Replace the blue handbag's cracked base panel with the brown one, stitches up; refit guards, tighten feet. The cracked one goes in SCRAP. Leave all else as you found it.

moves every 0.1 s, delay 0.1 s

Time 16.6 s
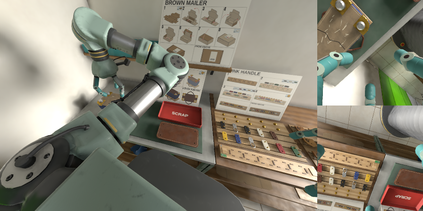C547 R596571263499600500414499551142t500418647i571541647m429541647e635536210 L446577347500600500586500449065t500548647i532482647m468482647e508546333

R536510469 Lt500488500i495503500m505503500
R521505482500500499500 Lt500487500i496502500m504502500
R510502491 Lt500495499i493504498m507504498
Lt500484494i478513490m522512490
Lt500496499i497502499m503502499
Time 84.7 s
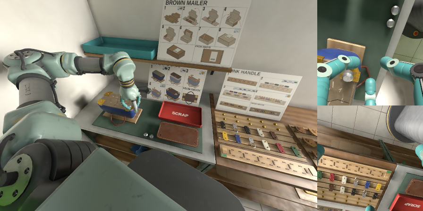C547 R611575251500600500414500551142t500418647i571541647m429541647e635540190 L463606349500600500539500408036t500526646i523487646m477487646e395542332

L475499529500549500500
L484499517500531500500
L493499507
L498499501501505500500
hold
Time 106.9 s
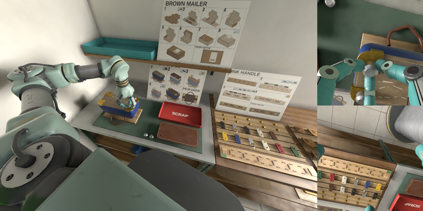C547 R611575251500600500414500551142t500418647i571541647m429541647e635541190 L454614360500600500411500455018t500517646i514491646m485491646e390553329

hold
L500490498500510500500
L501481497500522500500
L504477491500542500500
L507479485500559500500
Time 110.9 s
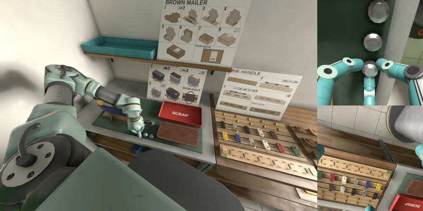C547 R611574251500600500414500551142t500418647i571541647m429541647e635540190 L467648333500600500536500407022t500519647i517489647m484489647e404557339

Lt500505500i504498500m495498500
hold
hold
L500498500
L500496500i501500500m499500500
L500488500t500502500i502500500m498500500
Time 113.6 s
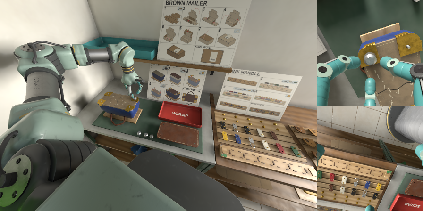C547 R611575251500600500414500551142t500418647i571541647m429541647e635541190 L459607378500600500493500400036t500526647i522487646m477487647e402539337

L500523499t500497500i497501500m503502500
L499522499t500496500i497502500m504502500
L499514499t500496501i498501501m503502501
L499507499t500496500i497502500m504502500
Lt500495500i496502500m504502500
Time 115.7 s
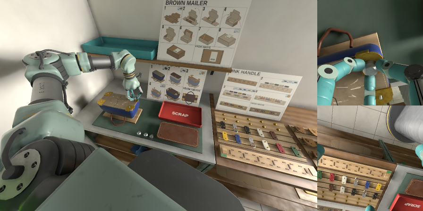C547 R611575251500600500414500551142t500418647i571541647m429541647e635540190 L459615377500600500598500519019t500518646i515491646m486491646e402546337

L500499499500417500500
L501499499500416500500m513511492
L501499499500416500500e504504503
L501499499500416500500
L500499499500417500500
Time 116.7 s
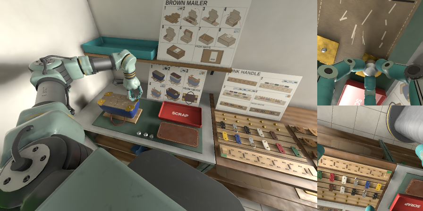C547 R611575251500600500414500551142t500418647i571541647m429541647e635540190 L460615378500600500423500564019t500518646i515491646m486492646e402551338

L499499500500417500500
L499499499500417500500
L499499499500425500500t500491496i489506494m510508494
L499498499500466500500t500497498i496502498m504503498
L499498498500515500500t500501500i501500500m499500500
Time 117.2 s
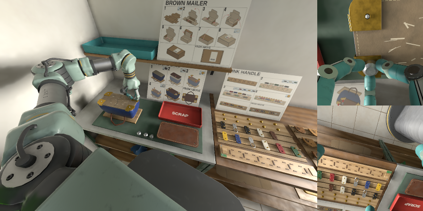C547 R611575251500600500414500551142t500418647i571541647m429541647e635541190 L459615378500600500407500462019t500518646i515491646m486492646e401554337

L499498498500556500500t500502500i502499500m498499500
L499498498500575500500t500503500i503499500m498498500
L500498499500581500500t500504500i504498500m498498500e503490501
L500498499500583500500m496497500
L500498499500583500500t500502500m496497500
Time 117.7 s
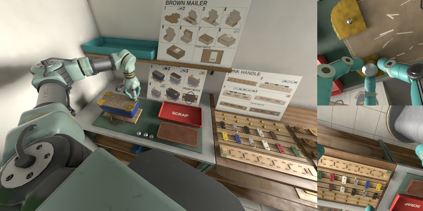C547 R611575251500600500414500551142t500418647i571541647m429541647e635541190 L459615378500600499403500523027t500522646i519489646m482490646e401552337

L500498499500583500500t500501500i502499500m497498500
L500499499500583500500
L500499499500583500500t500501500
L500499499500583499500
L499499499500583499500
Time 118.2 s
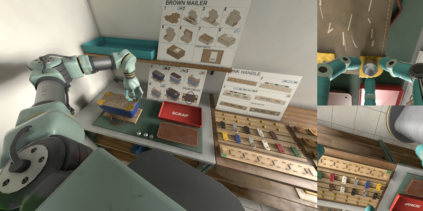C547 R611575251500600500414500551142t500418647i571541647m429541647e635540190 L459614378499600500478500598033t500525646i521488646m479487646e402549338

L499499499500583500500e501491500
L499498499500583500500
L500498499500583500500
L500498499500583500500
L500499499500583500500
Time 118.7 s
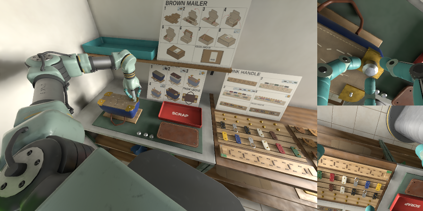C547 R611575251500600500414500551142t500418647i571541647m429541647e635541190 L459615378500600500579500562034t500525646i522488646m479487647e402547337

L500499499500583500500
L500499499500583500500
L500498499500583499500
L499498499500583499500e503492501
L499499498500583500500t500497500i498501500m503502500
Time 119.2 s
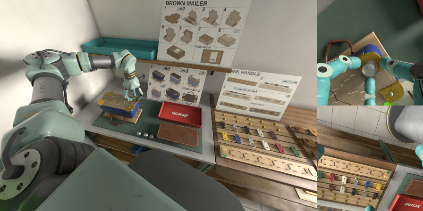C547 R611575251500600500414500551142t500418647i571541647m429541647e635541190 L459615378500600500590500456034t500525646i522488646m479487647e402545337

L499499499500583500500t500496500i497502500m504503500
L500500499500579500500t500496500
L500500499500558500500t500496500i497502500m504503500
L500499499500534500500t500496500i497502500m504502500
Lt500496500i497502500m505502500
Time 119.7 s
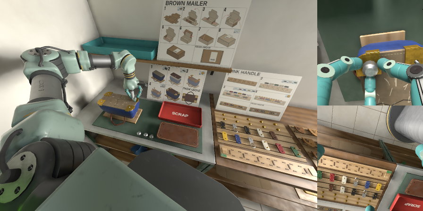C547 R611575251500600500414500551142t500418647i571541647m429541647e635541190 L459615378500600500504500400025t500520646i519489646m482490647e403542337

Lt500501500i497502500m500500499
Lt500501500i497502500m500499499
Lt500497499i498501499m506503498
L499499499500487500500t500492497i493504496m511506495
L499499499500463500500t500491496i491505495m513507494
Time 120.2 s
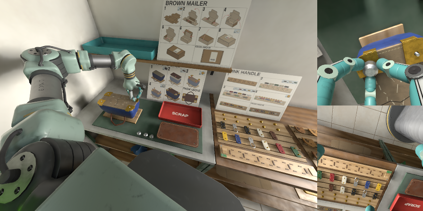C547 R611575251500600500414500551142t500418647i571541647m429541647e635541190 L459615378500600500492500400021t500519646i516491646m483491647e403542337

L499499499500439500500t500491496i489506494m514507493
L500498499500424500500i489505495m513507494
L500498499500419500500m512508494e501504501
L500498499500418500500t500490496i487505494m513509493
L500498499501417500500t500489495i485506493m515510492
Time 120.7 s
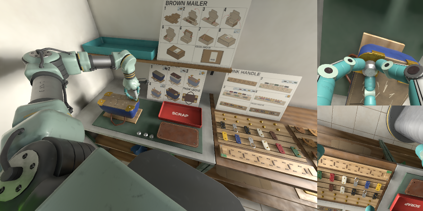C547 R611575251500600500414500551142t500418647i571541647m429541647e635541190 L459615378500600500560500420019t500518646i516492646m485491646e402544337

L500498499501417500500t500488495i484507492m517510491
L500498499501417500500
L500498499500417500500
L500498499500417500500e502505502
L500498499500417500500
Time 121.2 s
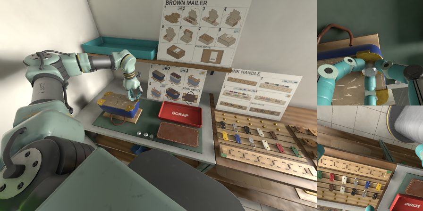C547 R611575251500600500414500551142t500418647i571541647m429541647e635540190 L459615378500600500598500519019t500517646i516492646m485491647e402546337

L499498499500417500500
L500498499500416500500
L499498499500416500500
L500499499500416500500e503503502
L500499499500417500500
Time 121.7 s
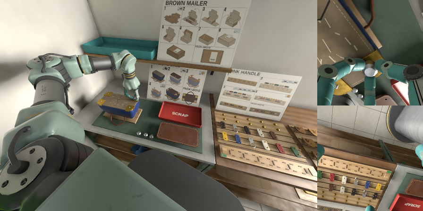C547 R611575251500600500414500551142t500418647i571541647m429541647e635541190 L459615378500600500525500597019t500517646i516492646m485491647e402549337

L500498499500417500500
L500498498500417500500
L500498499500417500500i483506491m516511490
L500498498500417500500
L500498499500417500500
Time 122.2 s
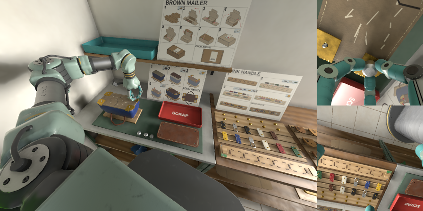C547 R611575251500600500414500551142t500418647i571541647m429541647e635540190 L459615378500600500423500564019t500517646i516492646m485491647e401550337

L500498499500417500500
L500498499500417500500
L500498499500444500500t500494497i492503496m509505495
Re500499502 L500498499500491500500t500499500i499500500m501500500e502498501
L500498499500538500500t500501500i501499500m499499500
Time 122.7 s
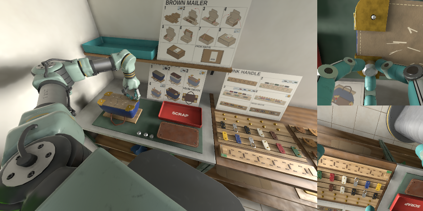C547 R611575251500600500414500551142t500418647i571541647m429541647e635540190 L459614378500600500407500462019t500518646i516492646m485492647e401554337

L500498499500568500500t500503500i502499500m498499500
L500498499500579500500t500504500i503499500m497498500
L500498499500582500500t500505500i505497500m495497500
L499499499500583500500m496497500
L500499499500583500500
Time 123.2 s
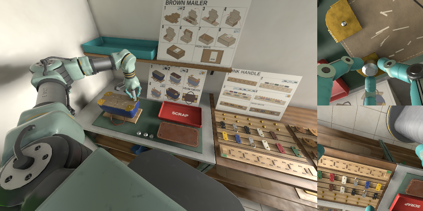C547 R611575251500600500414500551142t500418647i571541647m429541647e635540190 L459614378500600500410500544030t500523647i520489646m480489647e401551337

L500499499500583500500e504491502
L500498498500583500500
L500498499500583500500
L499498499500583500500
L499499499500583500500
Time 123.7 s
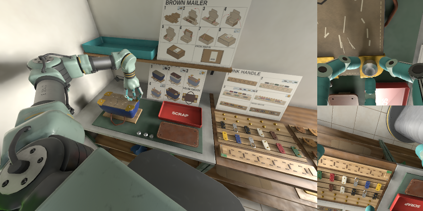C547 R611575251500600500414500551142t500418647i571541647m429541647e635540190 L459614378500600500489500599034t500525647i522488646m478488647e402548337

L499499499500583500500
L500499498500583500500
L500498499500583500500e504492502
L500499499500583500500
L500498499500583499500
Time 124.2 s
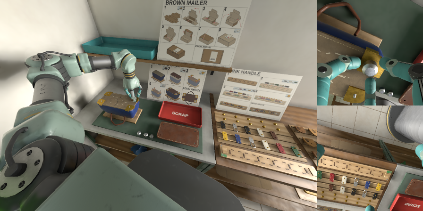C547 R611574251500600500414500551142t500418647i571541647m429541647e635540190 L459614378499600500585500553034t500525647i522488646m478488647e402546337

L499499499500583500500
L499498499500583500500
L499499499500583500500
L500498499500583500500e503492501
L500499499500583500500t500494500i496502501m505503500
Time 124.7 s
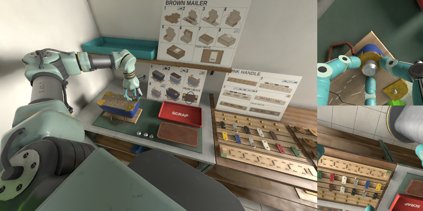C547 R611575251500600500414500551142t500418647i571541647m429541647e635540190 L459614378500600500578500437034t500525647i522488646m478488647e402544337

L500499499500583500500
L500500499500570500500t500494500i496502500m505503500
L499500499500546500500t500494500i495503500m505503500
Lt500499500i495503500m506503500
Li495503500m501500499
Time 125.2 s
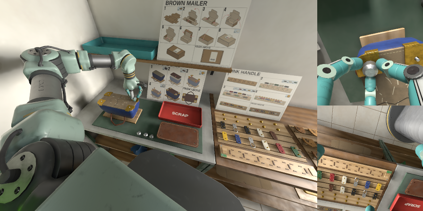C547 R611575251500600500414500551142t500418647i571541647m429541647e635540190 L459615378500600500496500400022t500518648i517490647m483491648e402542337

Lt500495498i497502498m505502497
L500499499t500489496i491505495m511505494
L500499499500496500500t500487495i488507493m515507493
L500498499500475500500
L500498499500451500500t500488494i487507492m515508492
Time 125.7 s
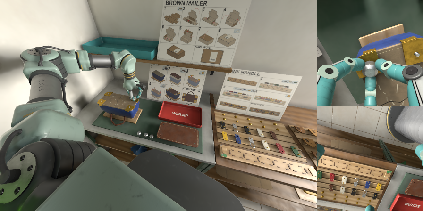C547 R611575251500600500414500551142t500418647i571541647m429541647e635540190 L459615378500600500493500400019t500517647i516491647m484491647e402542337

L500498500500431500500t500487494i485508492m517510492e501503501
L500498500500421500500t500490495i488506494m513508494
L500497500500418500500
L500498499500417500500t500488494i486506493m514509492
L500498499500417500500t500489495i487505494m513508493
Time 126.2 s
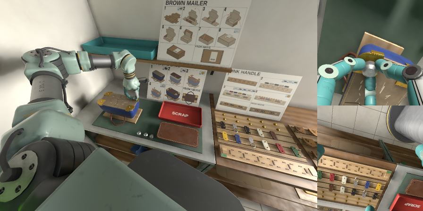C547 R611575251500600500414500551142t500418647i571541647m429541647e635540190 L459615378500600500569500427019t500517647i516492646m484491647e402543337

L499498499501417500500t500488494i486506493m515509492
L499497499501417500500t500489495i488506494m513508493e501503501
L499497499500417500500t500488495i486507493m515508492
L499498499500417500500t500489495i487506494m514508493
L500498499500416500500t500487495i485507493m515509492
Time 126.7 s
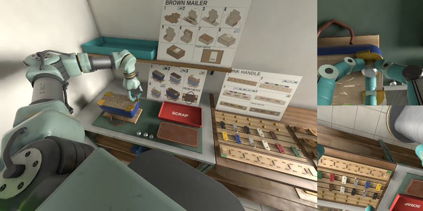C547 R611575251500600500414500551142t500418647i571541647m429541647e635540190 L459615378500600500595500530019t500517647i516492646m484492647e402546337

L500498498500416500500t500486493i483508491m517510490
L500498498500416500500m518510490
L499498498500417500500t500486493
L500497498500417500500
L500497498500417500500e501504501
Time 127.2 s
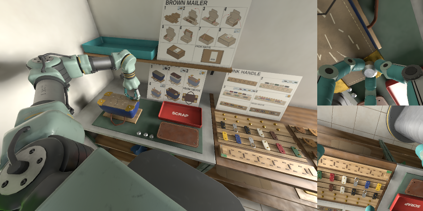C547 R611575251500600500414500551142t500418647i571541647m429541647e635540190 L459615378500600500514500599018t500516647i516491646m484492647e402549337

L500497498500417500500
L500497498500417500500
L500497498500417500500
L500497498500417500500
L501497498500417500500
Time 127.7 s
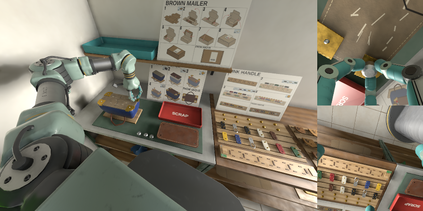C547 R611575251500600500414500551142t500418647i571541647m429541647e635541190 L459615378500600500417500555018t500516647i516491646m484492647e401551337

L501497499500417500500e502506501
L501497499500425500500t500490495i486506493m514507493
L501497499500466500500t500496498i495502498m505503498
L501497499500515500500t500501500i501500500m499500500
L500497499500556500500t500502500i502499500m498499500
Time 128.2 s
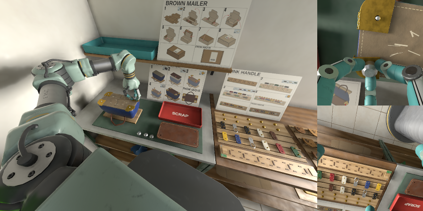C547 R611575251500600500414500551142t500418647i571541647m429541647e635541190 L459615378500600499409500458019t500517647i516491646m484492647e401554337

L500497499500575500500t500502500i503498500m498498500
L500498499500581500500t500503500i504498500m497497500e503491501
L500498499500583500500t500507499i505497500m496496499
L500499499500583500500i503498500
L499499499500583500500t500503500
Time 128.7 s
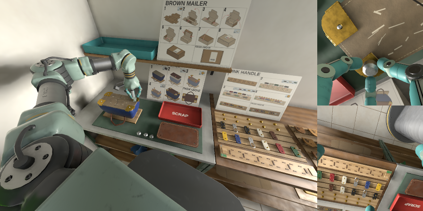C547 R611575251500600500414500551142t500418647i571541647m429541647e635540190 L459614378500600499410500544030t500523647i520489647m480489647e402551338

L499499499500583500500
L499499499500583500500t500499500
L500499499500583499500e501492500
L500498499500583499500
L500498499500583500500
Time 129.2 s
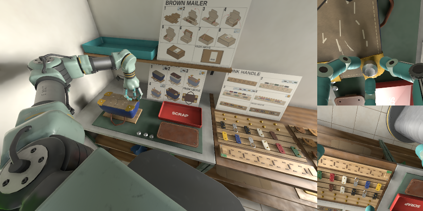C547 R611575251500600500414500551142t500418647i571541647m429541647e635540190 L459614378499600500501500600034t500525647i522488647m478487646e402549338

L500498499500583500500
L500499499500583500500
L499499499500583500500
L499499499500583499500
L499498498500583499500e503491501
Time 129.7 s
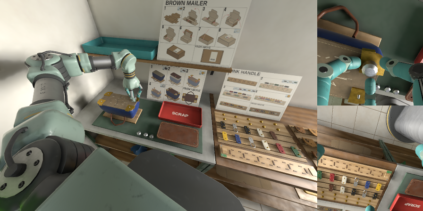C547 R611575251500600500414500551142t500418647i571541647m429541647e635540190 L459614378500600500590500543034t500525647i522488647m478487646e402546337

L500499498500583500500
L500498499500583500500
L500499499500583500500
L499499499500583500500t500496500i496502500m503502500
L499499499500583500500t500495500m504502500
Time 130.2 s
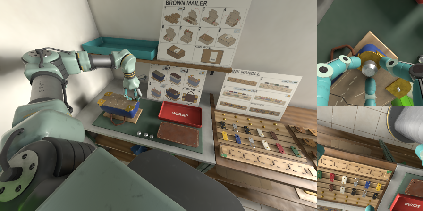C547 R611575251500600500414500551142t500418647i571541647m429541647e635540190 L459614378500600500570500429034t500525647i522488647m478487646e402543337

L499499499500579500500t500495500i495502500
L500499499500558500500t500495500i495503500m504502500
L500499499500534500500t500495500i495503500m504502500
Lt500499500i495503500m504502500
Lt500498499i498502499m501501500
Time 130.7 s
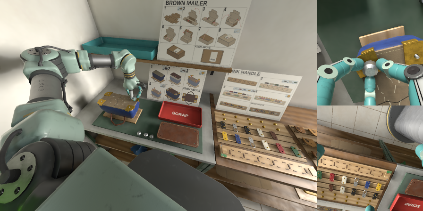C547 R611575251500600500414500551142t500418647i571541647m429541647e635540190 L459614378500600500496500400022t500519647i516490647m483490647e403542337

Lt500493496i492505495m507504496
Lt500488495i487509492m513507493
L499499499500486500500t500486493i484511490m517509491
L499498499500463500500
L499498499500439500500t500487494m515508492e501502501
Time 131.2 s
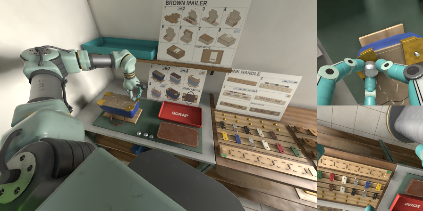C547 R611575251500600500414500551142t500418647i571541647m429541647e635540190 L459615378500600500494500400019t500517646i515491647m484491646e403542337

L500498499500425500500t500491496i488507493m509506495
L500498499501419500500
L500498499501418500500t500490495i486508492m510508494
L500498499501417500500t500488495i484509492m512509493
L500498499500417500500t500487494i483510490m514509492
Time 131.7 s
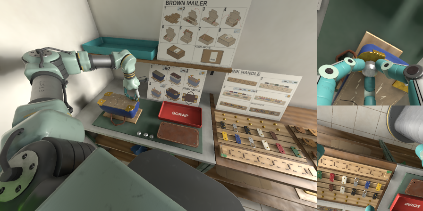C547 R611575251500600500414500551142t500418647i571541647m429541647e635540190 L459615378500600500576500435019t500517646i515491646m485490646e402544337

L500498499500417500500
L500498499500417500500e501504501
L500498499501417500500
L500498499501417500500
L500498499500417500500
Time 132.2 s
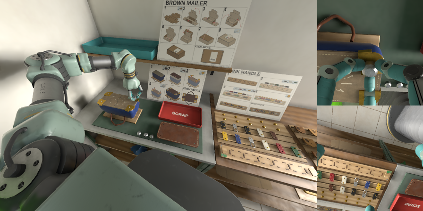C547 R611575251500600500414500551142t500418647i571541647m429541647e635540190 L459615378500600500591500541019t500517646i515491646m485490646e402546337

L500498499500417500500
L500498499500416500500
L500498499500416501500e501504501
L500498499500417500500
L500498499500417500500
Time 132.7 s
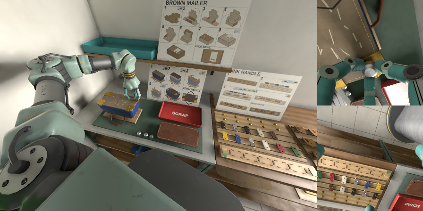C547 R611575251500600500414500551142t500418647i571541647m429541647e635540190 L459615378500600500502500600019t500517646i515491646m485490646e402549337

L500498499500417500500m513510492
L500498499500417500500
L500499499500417500500
L500499499500417500500e502505501
L500499499500417500500
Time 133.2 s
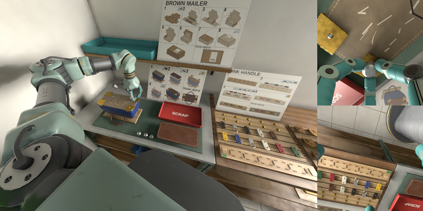C547 R611575251500600500414500551142t500418647i571541647m429541647e635541190 L459615378500600500411500546019t500517646i515491646m485491646e401552337

L500498499500417500500
L500497499500430500500
L500496499500454500500
L500496499
hold
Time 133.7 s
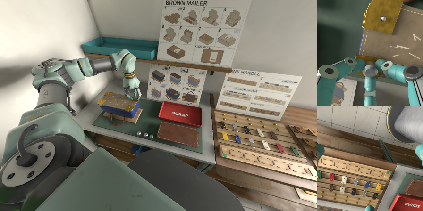C547 R611575251500600500414500551142t500418647i571541647m429541647e635540190 L459614378500600500414500449019t500517646i515492646m485491646e401554337

L500497499500498500500t500491496i489507494m509506495
hold
hold
hold
L499489497500510500500
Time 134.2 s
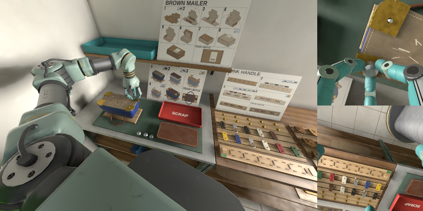C547 R611575251500600500414500551142t500418647i571541647m429541647e635540190 L459614378500600500418500443019t500517646i515491646m484491646e401553337

L499480494500523500500
L499476486500543500500
L499479478500560500500
L498487470500571500500
L498493466500577500500t500489495i488508493m511507494
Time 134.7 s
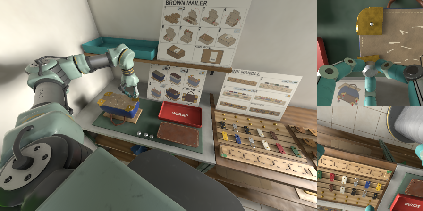C547 R611575251500600500414500551142t500418647i571541647m429541647e635540190 L459608374500600500401500485019t500517646i515491646m484491646e400551336

L498497464500578500500t500488494i486509492m513508493e488493490
L498498463500579500500t500487494i484510491m514509492
L498499463500579500500
L498499463499579500500m515507492
L498499463499579500500
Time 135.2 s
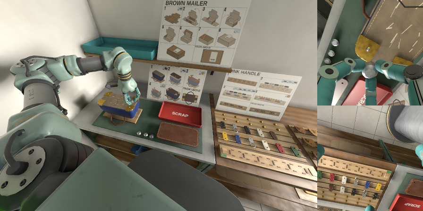C547 R611575251500600500414500551142t500418647i571541647m429541647e635540190 L458607359500600500447500585018t500517646i514491646m484492645e393549331

L498499464499579500500
L498499464500579500500
L498501464500579500500
L498505465500579500500e494498493
L498511467500579500500
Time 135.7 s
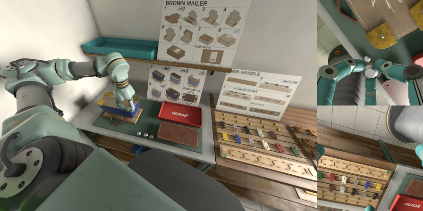C547 R611575251500600500414500551142t500418647i571541647m429541647e635540190 L458607345500600501550500587018t500517646i514491646m484492645e389549328

L498518472499579500500
L499524477499579500500
L499528484499579500500
L499531490500579499500i485511491m515506492
L499533495500579499500
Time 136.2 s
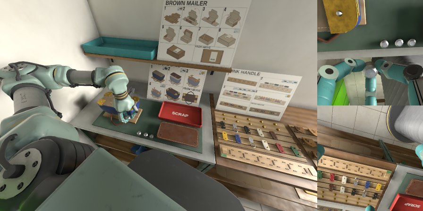C547 R611575252500600500414500551142t500418647i571541647m429541647e635540190 L457615337499600500600501509018t500517646i514491646m484492645e388550327

Re500500502 L499534497500579499500e504504504
L499535499500577500500
L500538499500572500500
L500548499500552500500
L499557498500530500500
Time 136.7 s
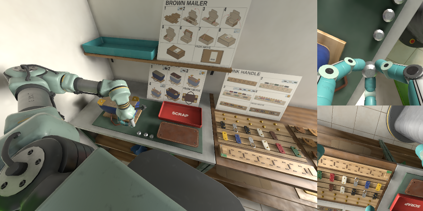C547 R611575251500600500414500551142t500418647i571541647m429541647e635540190 L457630336500600500558500419018t500517646i515492646m485492645e389552328

L499554499
L499544499
L499526499
hold
Lt500491496i489507494m509503496
